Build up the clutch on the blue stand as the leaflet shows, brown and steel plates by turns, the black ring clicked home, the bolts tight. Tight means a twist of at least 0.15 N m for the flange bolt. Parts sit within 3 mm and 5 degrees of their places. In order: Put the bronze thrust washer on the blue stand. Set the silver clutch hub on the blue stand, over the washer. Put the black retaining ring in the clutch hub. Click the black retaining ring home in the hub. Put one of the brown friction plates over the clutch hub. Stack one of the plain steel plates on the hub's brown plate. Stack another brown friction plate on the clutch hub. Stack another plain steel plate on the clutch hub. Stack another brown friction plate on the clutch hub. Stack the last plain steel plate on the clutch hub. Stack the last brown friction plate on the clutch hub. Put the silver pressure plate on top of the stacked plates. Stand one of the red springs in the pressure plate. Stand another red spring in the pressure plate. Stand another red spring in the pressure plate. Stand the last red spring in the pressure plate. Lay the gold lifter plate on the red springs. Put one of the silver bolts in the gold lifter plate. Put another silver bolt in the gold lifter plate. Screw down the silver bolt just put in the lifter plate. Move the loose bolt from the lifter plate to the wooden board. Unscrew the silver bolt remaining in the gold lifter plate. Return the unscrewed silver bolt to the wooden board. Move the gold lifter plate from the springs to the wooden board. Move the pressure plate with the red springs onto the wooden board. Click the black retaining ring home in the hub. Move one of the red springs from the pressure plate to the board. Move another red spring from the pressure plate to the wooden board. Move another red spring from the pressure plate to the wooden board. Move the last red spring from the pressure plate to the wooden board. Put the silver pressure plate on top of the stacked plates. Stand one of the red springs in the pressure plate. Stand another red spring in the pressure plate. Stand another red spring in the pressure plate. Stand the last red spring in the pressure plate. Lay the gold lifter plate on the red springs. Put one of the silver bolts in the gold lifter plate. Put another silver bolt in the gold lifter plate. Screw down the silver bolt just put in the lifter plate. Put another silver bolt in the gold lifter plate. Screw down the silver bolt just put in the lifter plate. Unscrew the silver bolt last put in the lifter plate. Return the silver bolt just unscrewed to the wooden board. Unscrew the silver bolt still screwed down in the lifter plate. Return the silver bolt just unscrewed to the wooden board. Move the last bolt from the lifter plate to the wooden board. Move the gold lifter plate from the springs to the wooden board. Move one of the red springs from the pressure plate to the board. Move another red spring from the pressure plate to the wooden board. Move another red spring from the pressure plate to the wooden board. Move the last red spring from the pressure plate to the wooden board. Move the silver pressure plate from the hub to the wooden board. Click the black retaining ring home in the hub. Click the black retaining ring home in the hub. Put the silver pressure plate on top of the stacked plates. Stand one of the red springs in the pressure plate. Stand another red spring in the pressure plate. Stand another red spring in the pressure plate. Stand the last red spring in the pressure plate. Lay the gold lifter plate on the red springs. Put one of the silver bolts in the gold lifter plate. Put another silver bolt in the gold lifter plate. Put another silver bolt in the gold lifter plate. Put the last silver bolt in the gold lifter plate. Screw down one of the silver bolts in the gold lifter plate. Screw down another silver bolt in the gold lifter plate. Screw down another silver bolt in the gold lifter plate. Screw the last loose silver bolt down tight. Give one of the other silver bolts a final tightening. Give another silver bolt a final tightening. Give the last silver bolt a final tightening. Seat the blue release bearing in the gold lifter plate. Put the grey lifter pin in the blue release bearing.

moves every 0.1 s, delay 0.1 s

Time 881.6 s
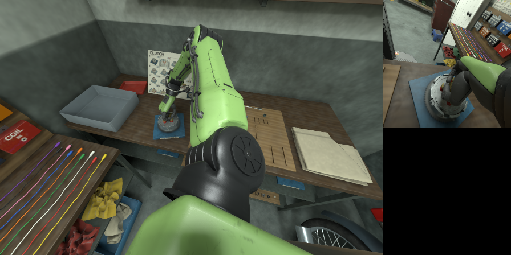C552 R473638373510599494431502428001t519535606i519556608m506544570r490541563e512539355 E434552

hold
R500501500
Rt500508496i502492496
hold
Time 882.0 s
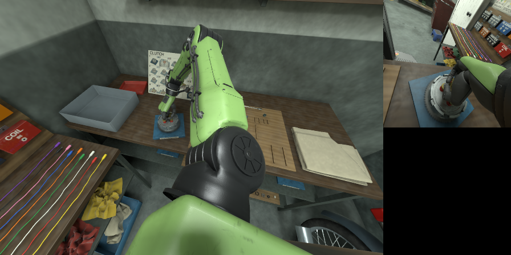C552 R473638373510599494431502428000t517535607i518555609m506544570r490541563e512539355 E434552

hold
Rt500508496
hold
Rt499500499i501500499
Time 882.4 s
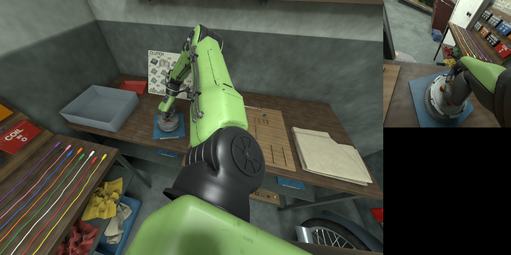C552 R473638373510599494431502428000t515535607i520555609m506544570r490541563e512539355 E434552

Rt499499499i502503499
Rt499498499i502504500
Rt500498500i501504501
Rt503498500i499502500
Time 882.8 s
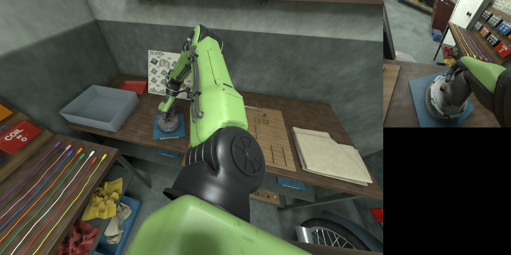C552 R473638373510599494431502428001t514534606i522557608m506544570r490541563e513539355 E434552

Rt504499500i497502500
Rt504499500i496501500
Rt503501500i498499500
Rt501504499i499494499
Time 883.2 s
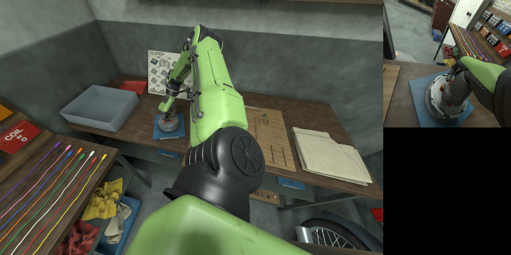C552 R473638373510599494431502428004t518533606i519560609m506544570r490541563e513539355 E434552

Rt500507498i501491497
Rt500508498i501490497
Rt499507498
hold
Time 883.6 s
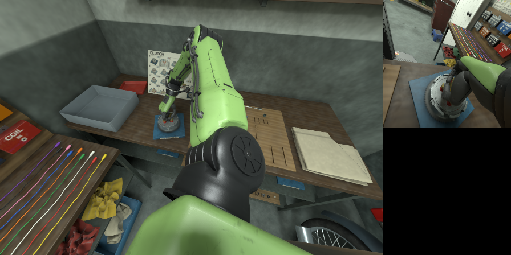C552 R473638373510599494431502428000t519535606i518556608m506544570r490541563e512539355 E434552

hold
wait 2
Rt499507496
Ri502493496
hold
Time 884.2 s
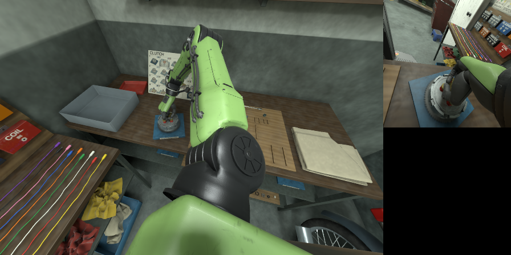C552 R473638373510599494431502428000t518535607i518555609m506544570r490541563e512539355 E434552

hold
Rt501504498i500496498
Rt501500499i500501499
Rt500497500i500504500
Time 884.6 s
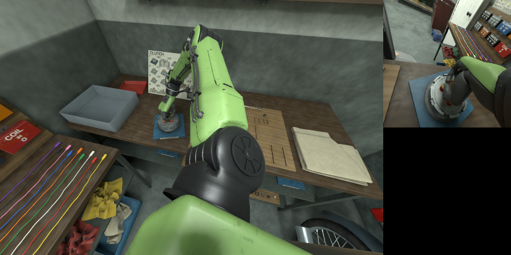C552 R473638373510599494431502428000t517536607i520555609m506544570r490541563e512539355 E434552

hold
Rt500497500
hold
Rt501499500i499501500
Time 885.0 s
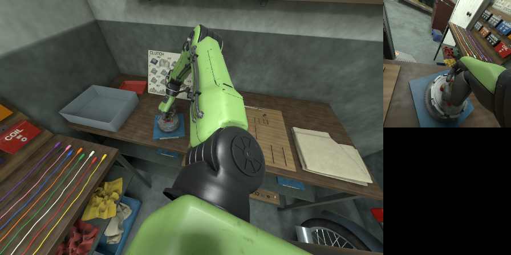C552 R473638373510599494431502428004t517533606i520559609m506544570r490541563e512539355 E434552

Rt500500501i500501500
Rt500499500i499501499m500500502r500500502
Ri499502499m500500505r500500503
hold
Rt500497500i499505500r500500502
hold
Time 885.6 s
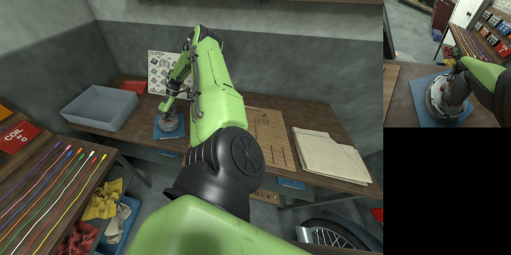C552 R473638373510599494431502428006t517532606i518561608m506544574r490541565e512539355 E434552

hold
hold
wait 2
R500501500500499500500
R499501500501498500500
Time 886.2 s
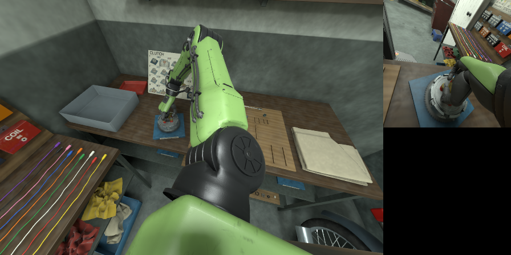C552 R473638373510599494431502428011t517529606i518565608m506544574r490541566e512539355 E434552

R499501500501496500500
R500501499501495500500
R500502499501495500500
R499502499501496500500
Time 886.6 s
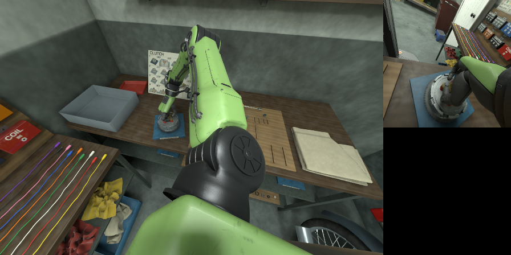C552 R473638373510599496435503424011t517529606i518565608m506544574r490541566e511539355 E434552

hold
R500501500
Rt500504500i500495500
Rt500505500
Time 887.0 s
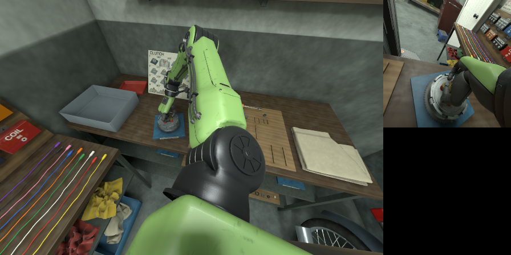C552 R473639372510599497437504422010t517529606i518565608m506544574r490541566e510539355 E434552

Ri500494500
Ri501494500
Ri501494500
Rt500496500i501494500
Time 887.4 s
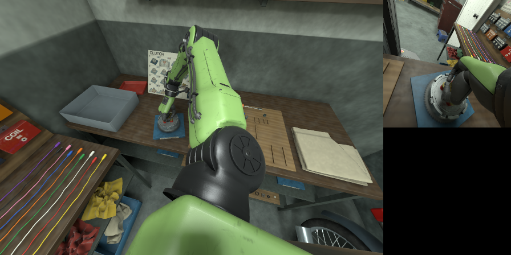C552 R473639373510599497437504422002t517534607i518558609m506544574r490541566e510539355 E434552

Rt500499499i500499499
Rt501503498i501498497m500500498r500500498
Ri501497497m500500497r500500497
Rt501504499i501496498
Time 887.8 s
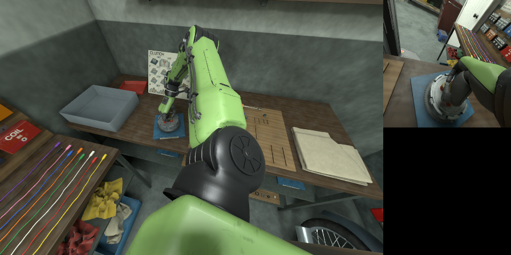C552 R473639373510599497437504422002t518533606i519556608m506544574r490541565e510539355 E434552

Rt500504498i500494497m500500497r500500497
Rt500505498m500500497r500500497
Rm500500497
Ri501494497m500500497r500500497
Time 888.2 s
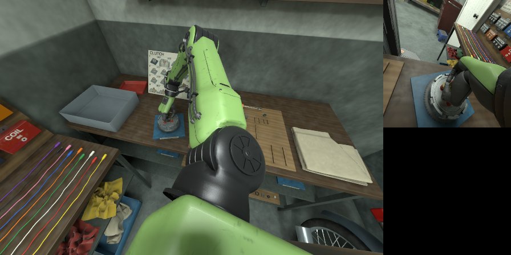C552 R473639373510599497437504422002t518534606i518556608m507544570r490541561e510539355 E434552

R500499500
R500497500m500500497r500501497
Re499497500
R500498499t500505497m500500497r500501498
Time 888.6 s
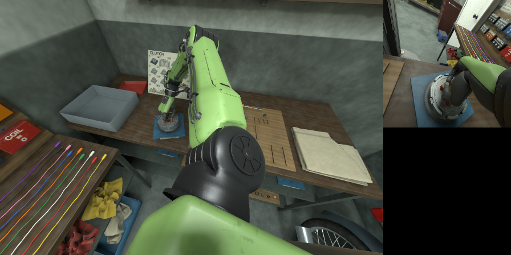C552 R473638373510599497437504422002t518534607i518556608m507544566r490541558e510539355 E434552

hold
hold
Rm500501498r500501499
hold
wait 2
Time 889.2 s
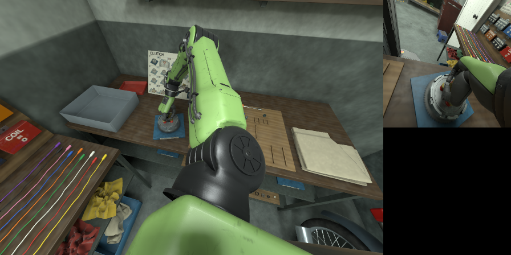C552 R473639372510599497437504422002t518534607i518556608m507545563r490543556e510539355 E434552

hold
R500498500
R500493500e498493500
R500489500e498488500
R500491499e499490500
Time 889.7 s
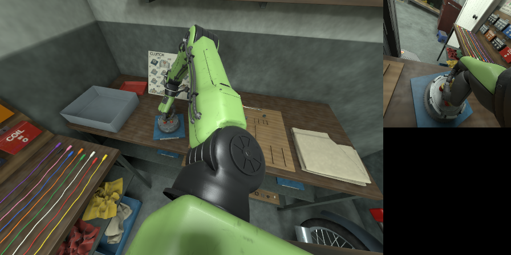C552 R473639373510599497437504422002t518534607i518556608m507545562r490543556e510540355 E434552

Re500496500
hold
hold
hold
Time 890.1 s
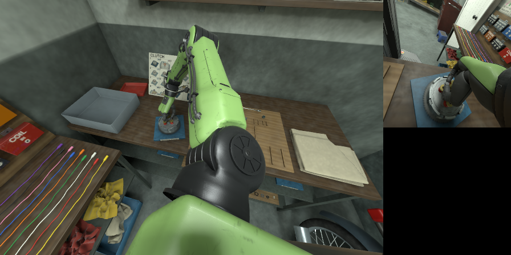C552 R473639372510599497437504422002t518534607i518556608m507545562r490543556e510539355 E434552

hold
hold
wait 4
R500494500498499500500
R501490500497500500500
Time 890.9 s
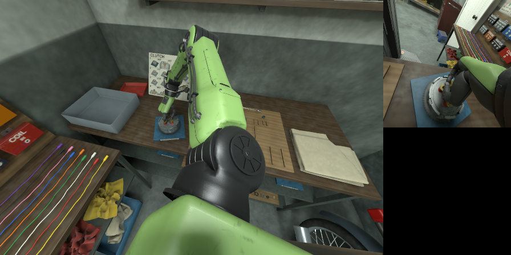C552 R473639373510599497437504422002t518534607i518556608m507545562r490543556e510539355 E434552

R502490502497504500500
R505493504497509500500
R514496511497513500500
R523499519497516500500
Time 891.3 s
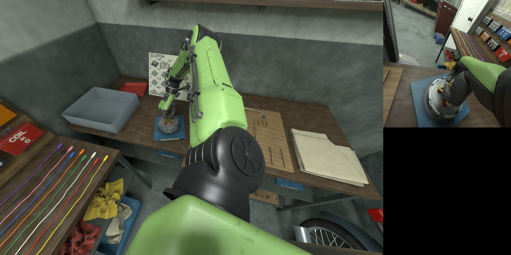C552 R474635373510599492433500426002t518534607i518556608m507545562r490543556e512539355 E434552

R532503525498518501500
R539506526499519500500
R543509525500519499500
R545510523500518499500
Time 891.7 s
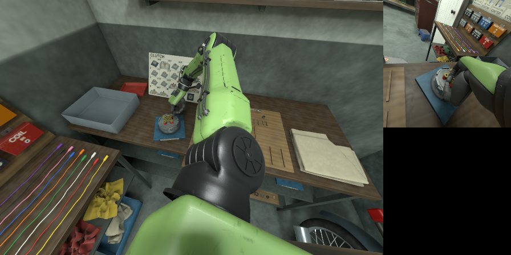C552 R487636383506599486416498446002t518534607i518556608m507545562r490543556e525545355 E434552

R546511521500518499500
R547511520501518499500
R547509517501518499500
R548508515500518499500
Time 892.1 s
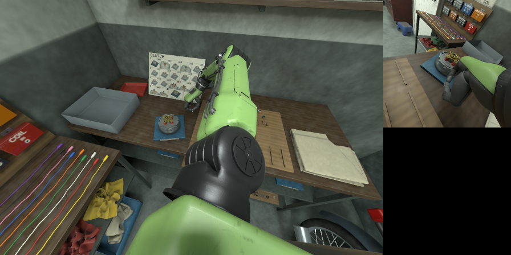C552 R507641392503599485404498471002t518534607i518556608m507545562r490543556e538552353 E434552

R548507513500518499500
R548506511500518499500
R548506508500518499500
R548506506500518499500
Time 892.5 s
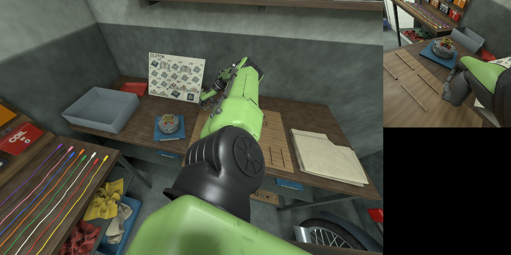C552 R528644398500599484400499498002t518534607i518556608m507545562r490543556e549560349 E434552

R547506504500519499500
R546507502500519498500
R545510500500518498500
R542512498501518499500
